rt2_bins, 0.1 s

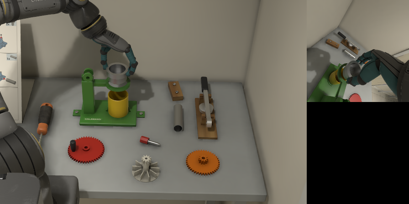R 469 -174 155, 0 0 -100, -26 -96 0, 49, tips 13 8 105, 18 69 105, 3 70 105. Base. Camera -568 -226 911, 77 -3 -64, -1 -100 4

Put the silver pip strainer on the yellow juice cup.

0 128 128 127 128 128 128 145 128 128 128 128 128 128 128 128 128 128 128 128
